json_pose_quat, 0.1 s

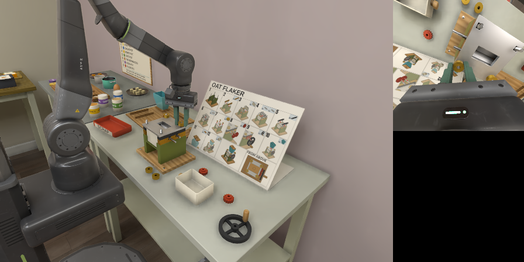R 435 -104 1019, 0 0 -100, -51 86 0, 25. Base. Camera -84 -776 1431, 59 66 -47, 76 -66 2
{"arm": {"position": [0.435, -0.104, 1.019], "rotation": [0.000, -0.265, 0.964, -0.001], "gripper": 0.025}, "base": [0.000, 0.000, 0.000]}

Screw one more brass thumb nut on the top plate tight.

{"arm": {"position": [0.435, -0.105, 1.020], "rotation": [0.000, -0.140, 0.990, -0.001], "gripper": 0.040}}
